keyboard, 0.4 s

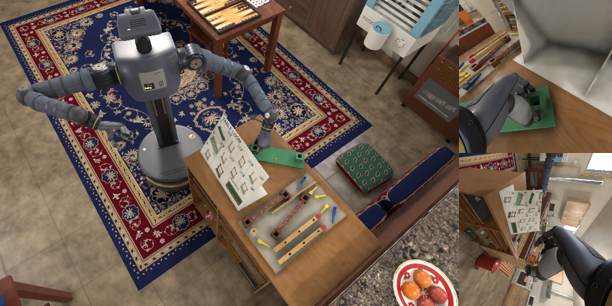R -420 1134 683, 46 57 -67, 82 0 57, 30, tips 15 16 124, 15 78 125, 6 43 74, -10 40 66, -21 39 60. L 205 1459 870, -34 94 -1, -5 -1 100, 23, tips 9 -20 123, 16 -72 125, 6 -45 63, -10 -43 56, -22 -42 51. Base. Camera 1499, 4 87 50, 100 -4 0

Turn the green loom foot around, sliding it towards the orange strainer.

L> d5 s28 q16 x15 thumb 1 -1 -1 index 0 -1 1
